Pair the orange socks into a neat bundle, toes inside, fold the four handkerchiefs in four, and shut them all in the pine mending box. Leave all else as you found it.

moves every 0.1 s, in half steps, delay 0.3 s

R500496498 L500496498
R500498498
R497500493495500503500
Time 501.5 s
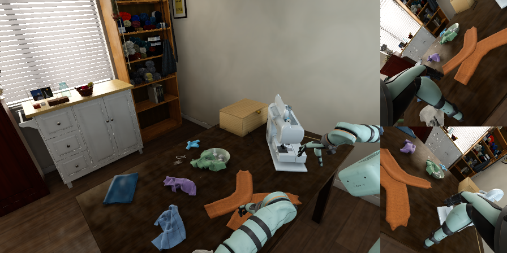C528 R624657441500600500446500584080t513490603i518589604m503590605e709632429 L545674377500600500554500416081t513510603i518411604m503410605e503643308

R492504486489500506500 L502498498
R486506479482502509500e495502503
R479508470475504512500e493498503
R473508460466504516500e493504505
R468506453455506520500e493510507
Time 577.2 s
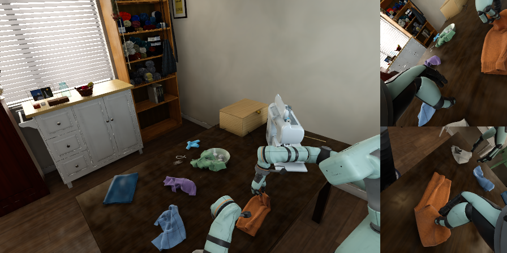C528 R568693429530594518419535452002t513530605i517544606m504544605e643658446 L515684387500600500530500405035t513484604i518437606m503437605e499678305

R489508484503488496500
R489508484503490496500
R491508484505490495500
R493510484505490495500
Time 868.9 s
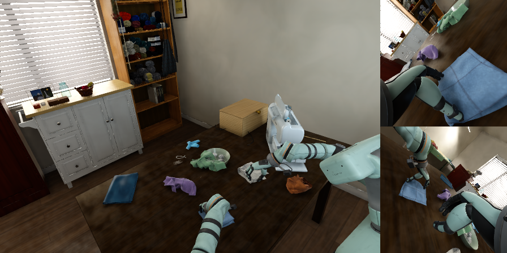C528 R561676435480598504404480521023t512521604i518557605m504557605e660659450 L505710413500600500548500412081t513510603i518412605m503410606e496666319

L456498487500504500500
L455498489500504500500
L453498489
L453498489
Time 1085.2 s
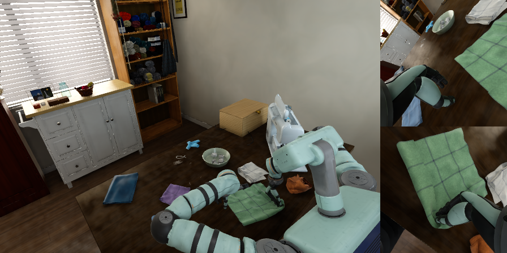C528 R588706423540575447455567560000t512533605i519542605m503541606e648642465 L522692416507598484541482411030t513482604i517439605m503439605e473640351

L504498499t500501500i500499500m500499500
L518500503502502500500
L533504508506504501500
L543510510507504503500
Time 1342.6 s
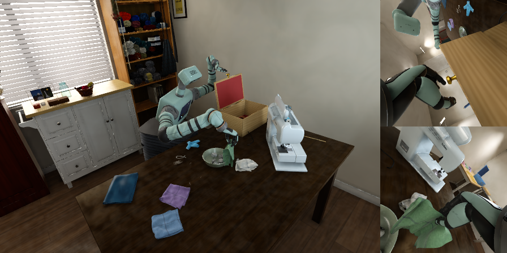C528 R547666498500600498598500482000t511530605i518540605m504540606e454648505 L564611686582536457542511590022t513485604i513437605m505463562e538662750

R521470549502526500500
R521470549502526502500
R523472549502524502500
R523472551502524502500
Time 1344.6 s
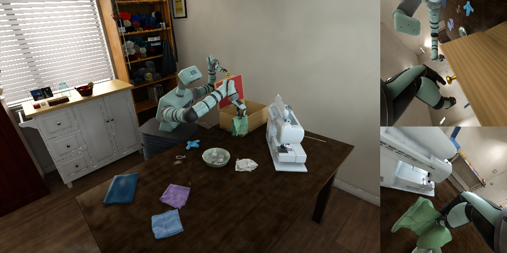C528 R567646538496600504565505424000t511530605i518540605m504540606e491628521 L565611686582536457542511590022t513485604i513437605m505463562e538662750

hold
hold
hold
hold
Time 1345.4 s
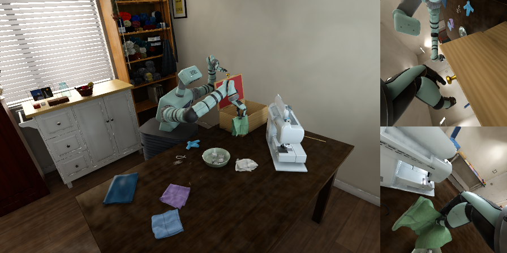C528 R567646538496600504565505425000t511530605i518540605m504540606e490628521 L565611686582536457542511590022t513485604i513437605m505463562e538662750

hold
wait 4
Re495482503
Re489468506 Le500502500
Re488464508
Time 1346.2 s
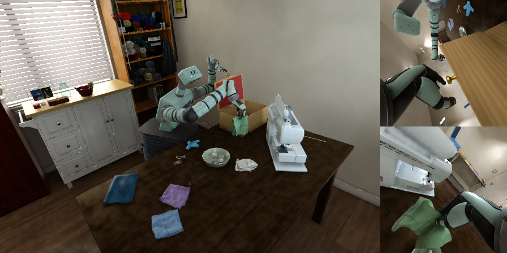C528 R567646538496600504565505425000t511530605i518540605m504540606e490628521 L565611686582536457542511590022t513485604i513437605m505463562e538662750

R500494510502500500500
R505482525
R507480538502500500500
R508480544502500502500
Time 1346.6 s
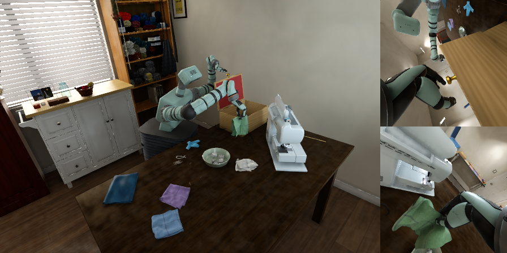C528 R566647538496600504565505424000t511530605i518540605m504540606e488622521 L564611686582537457542511590022t513485604i513437605m505463562e538662750

R509478547
R509478547502500500500
R509478549504500501500
R509478551504500501500
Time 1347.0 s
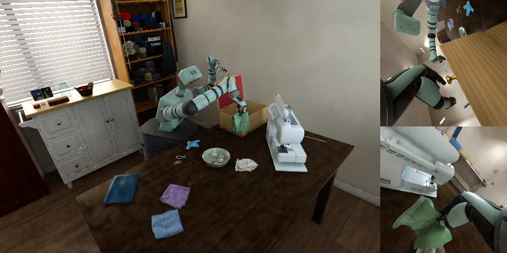C528 R569643545495600505565507424000t511530605i518540605m504540606e491618526 L565611686582536457542511590022t513485604i513437605m505463562e538662750

R510480553502500502500
R509482557502500502500
R511484561504500501500
R511486559504500501500
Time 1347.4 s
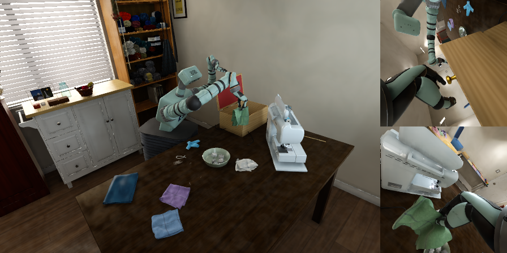C528 R572639556494600507565509425000t511530605i518540605m504540606e497614534 L565611686582537457542511590022t513485604i513437605m505463562e538662750

R511488561504500503500
R510492563
R512496565504500501500
R515496570506498503500
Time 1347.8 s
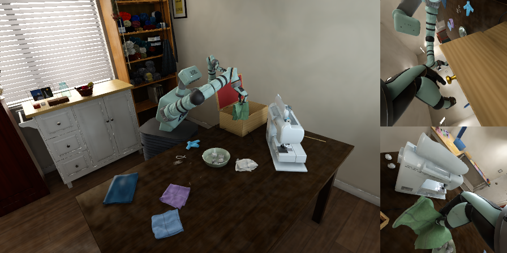C528 R575636570492599509565512425000t511530605i518540605m504540606e502610544 L565611686582537457542511590022t513485604i513437605m505463562e538662750

R518498573505498505500
R520500575506498503500
R520500577507498503500
R520502577507498503500
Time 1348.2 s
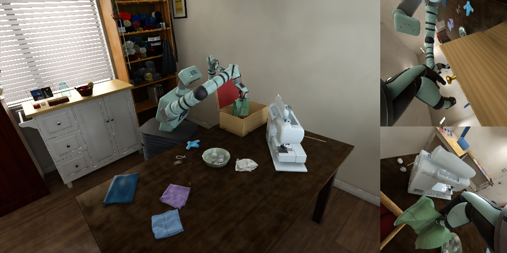C528 R579635585489599512565516425000t511530605i518540605m504540606e508608556 L565611686582537457542511590022t513485604i513437605m505463562e538662750

R514504574506498503500
R505504568506498503500
R494504560506498503500
R482508550507496505500
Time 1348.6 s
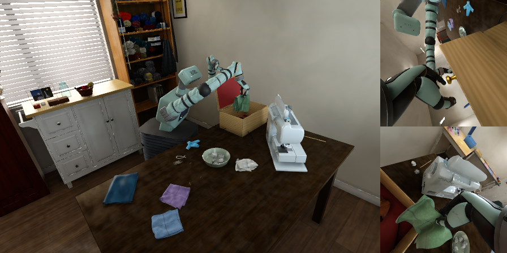C528 R584636602485597516565522427000t511530605i518540605m504540606e514610574 L565611686582537457542511590022t513485604i513437605m505463562e538662750

R476516542509498508500
R472528539511498508500e504506501
R470540537512498511500e506510489
R469548535512498511500e511516484
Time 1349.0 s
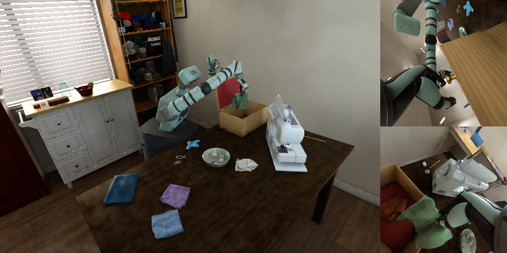C528 R584638616481596520565528430000t511530605i518540605m504540606e515612587 L565611686582536457542511590022t513485604i513437605m505463562e538662750

R471552533512496511500e513522484
R474554532512496511500
R476552528510498510500
R479548522509500508500
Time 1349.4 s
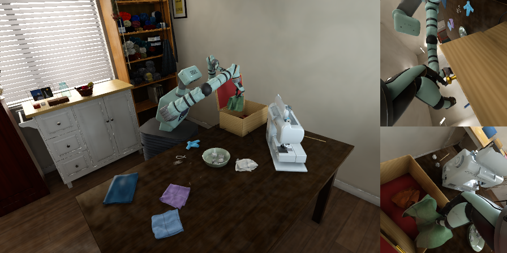C528 R578647626473592528564538433000t511530605i518540605m504540606e516614584 L565611686582536457543511590022t513485604i513437605m505463562e538662750

R480544521507500507500
R480542517507500507500
R481542515507500505500
R481542513505500505500
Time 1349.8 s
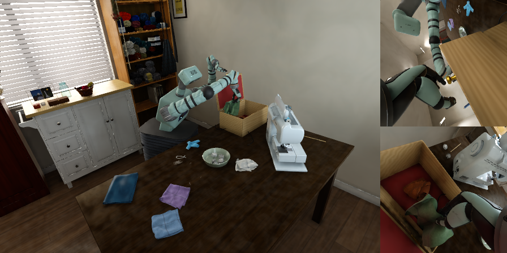C528 R573659633466588534562548438000t511530605i518540605m504540606e519618581 L565611686582536457543511590022t513485604i513437605m505463562e538662750

R484540509505500505500
R484538509506500503500
R489526506504500503500
R494508501
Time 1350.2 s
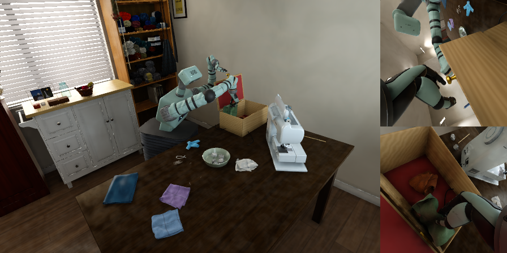C528 R570669637462585538559553440000t511530605i518540605m504540606e521623579 L565611686582537457542511590022t513485604i513437605m505463562e538662750

hold
hold
hold
hold
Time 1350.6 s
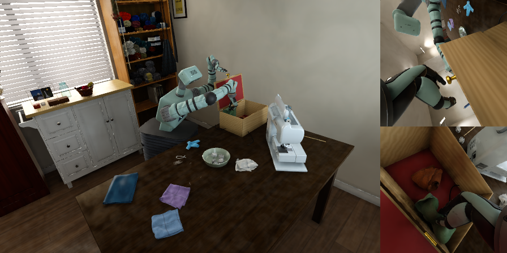C528 R568675638460583540558556441000t511530605i518540605m504540606e522627577 L565611686582537457542511590022t513485604i513437605m505463562e538662750

hold
R498496498
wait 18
R496498497
R496508497
R496518497498500500500
R497522495498500498500
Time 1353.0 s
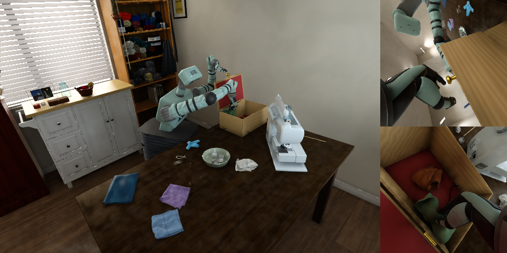C528 R568675638460583540558556441000t511530605i518540605m504540606e522627577 L565611686582536457542511590022t513485604i513437605m505463562e538662750

R499524494498500498500
R502524490497500495500
R504524489495502493500
R507522485493502493500
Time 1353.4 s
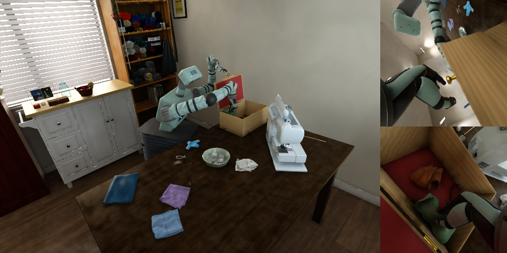C528 R568679638461583539559555441000t511530605i518540605m504540606e522628577 L565611686582536457542511590022t513485604i513437605m505463562e538662750

R512522480491500492500
R517522477490502490500
R517520477490502490500
R516518479490502490500
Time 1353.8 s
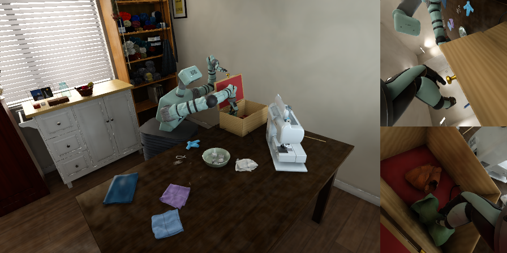C528 R570685635465586536560551438000t511530605i518540605m504540606e523631575 L565611686582536457542511590022t513485604i513437605m505463562e538662750

R514516480490502490500
R512516482490502490500
R512514482492502490500
R509514483492502490500
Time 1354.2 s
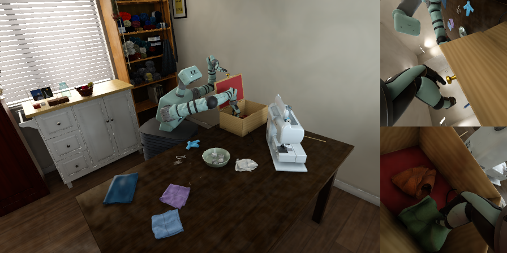C528 R574691630471591530563542434000t511530605i518540605m504540606e523633575 L565611686582537457542511590022t513485604i513437605m505463562e538662750

R509512485490502490500
R509510485491500492500
R509508487491500492500
R506508489491502492500
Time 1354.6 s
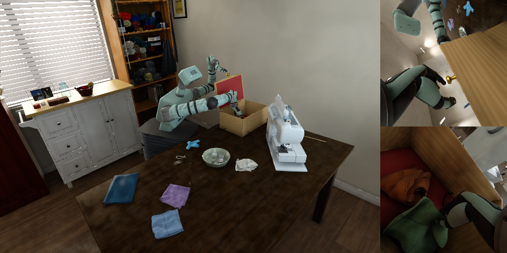C528 R577695626478595523564532430000t511530605i518540605m504540606e523634575 L565611686582536457542511590022t513485604i513437605m505463562e538662750

R504506489493502493500
R504504491493502493500
R504502491493502493500
hold
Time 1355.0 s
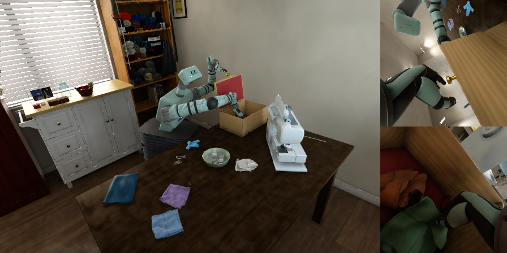C528 R580698623484597517565523428000t511530605i518540605m504540606e524635576 L565611686582536457542511590022t513485604i513437605m505463562e538662750

hold
hold
hold
R501498496498500498500
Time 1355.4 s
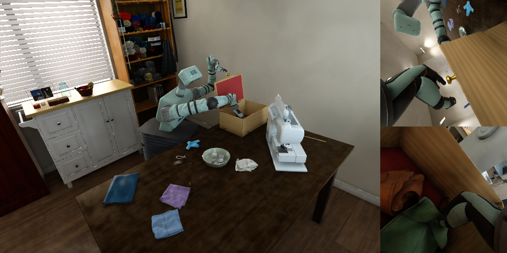C528 R581699621488598513565518426000t511530605i518540605m504540606e524635576 L565611686582536457542511590022t513485604i513437605m505463562e538662750

R506502491495500495500
R508504489495502495500
R508504489493502493500
R508506489493502493500
R508508489493502493500
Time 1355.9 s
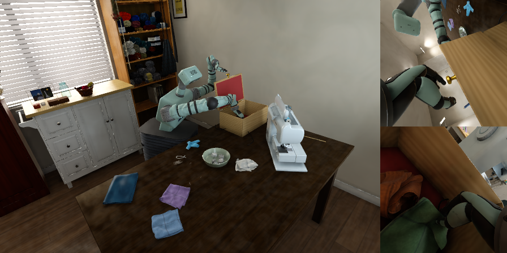C528 R583700620490599511566514426000t511530605i518540605m504540606e524635577 L565611686582536457542511590022t513485604i513437605m505463562e538662750

R509510487491500492500
R507510487491500492500
R507512487493500493500
R506512489493500493500
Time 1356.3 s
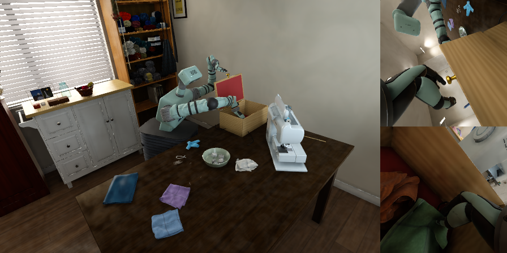C528 R585702618495600505565507424000t511530605i518540605m504540606e524636578 L565611686582536457542511590022t513485604i513437605m505463562e538662750

R504512491493500493500
R503510493495500495500
R501504496496500497500
hold
